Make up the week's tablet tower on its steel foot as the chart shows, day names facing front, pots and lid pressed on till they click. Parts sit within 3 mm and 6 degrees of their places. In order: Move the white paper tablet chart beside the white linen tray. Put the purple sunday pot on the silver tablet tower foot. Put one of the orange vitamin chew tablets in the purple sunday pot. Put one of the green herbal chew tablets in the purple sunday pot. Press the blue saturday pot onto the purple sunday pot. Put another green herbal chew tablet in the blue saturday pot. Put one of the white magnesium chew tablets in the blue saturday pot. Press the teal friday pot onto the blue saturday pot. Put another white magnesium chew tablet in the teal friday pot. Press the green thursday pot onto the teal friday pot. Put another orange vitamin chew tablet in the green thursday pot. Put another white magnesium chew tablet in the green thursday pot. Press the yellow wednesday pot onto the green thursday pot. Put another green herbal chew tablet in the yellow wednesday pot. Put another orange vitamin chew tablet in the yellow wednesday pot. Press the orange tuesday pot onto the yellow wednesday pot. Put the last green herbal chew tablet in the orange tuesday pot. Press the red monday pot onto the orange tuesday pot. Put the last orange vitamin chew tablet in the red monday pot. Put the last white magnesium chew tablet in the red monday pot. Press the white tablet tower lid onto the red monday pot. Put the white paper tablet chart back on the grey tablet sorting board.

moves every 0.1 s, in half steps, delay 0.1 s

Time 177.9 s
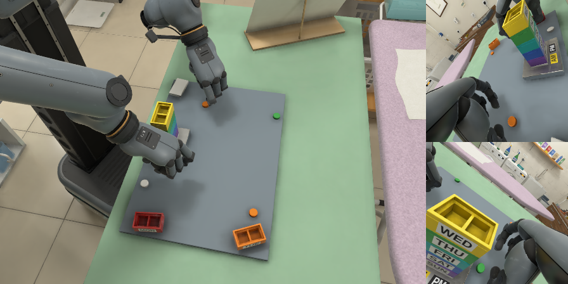C556 R467653342499600500596501472015t517524608i526568609m506544575r487540567e390539320 L488656394508600505453500588015t517476607i526432609m506456575r487459567e468616504

R498516501496500500500
R499534503492500502500
R499548503490500503500
R500554500489500502500
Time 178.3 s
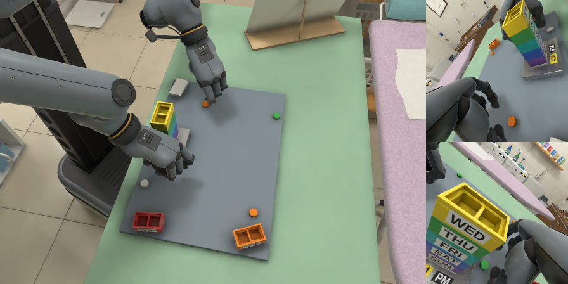C556 R467658342498600496596501472015t517524608i526568609m506544575r487540567e392542320 L488656394508600505453500588015t517476607i526432609m506456575r487459567e468616504

R500544500493500500500
R499528503496500500500
R498518501
R498514501
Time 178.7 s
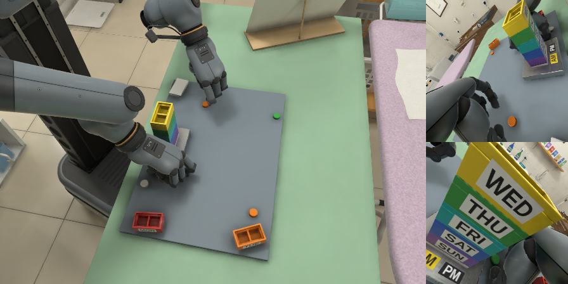C556 R467666343497600491596500472015t517524608i526568609m506544575r487540567e397549320 L488656394508600505453500588015t517476607i526432609m506456575r487459567e468616504

hold
hold
hold
R499494498504500500500
R499476498511500498500
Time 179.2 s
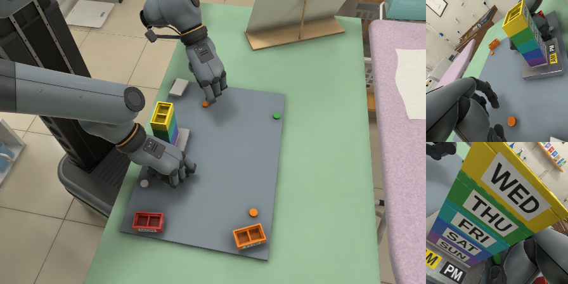C556 R467666343498600491596500472015t517525607i526568608m506544575r487540567e397550320 L488656394508600505453500588015t517476607i526432609m506456575r487459567e468616504

R501450497512500497500
R497436499510500497500
R498446501506500499500e480456502
R501464502e491468505
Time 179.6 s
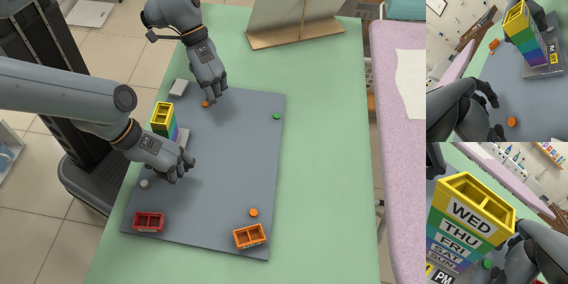C556 R467658342500600499596500472015t517524608i526568609m506544575r487540567e391543319 L488656394508600505453500588015t517476607i526432609m506456575r487459567e468616504

R502482499e498484504
R500496500500500500500e498494501
hold
hold
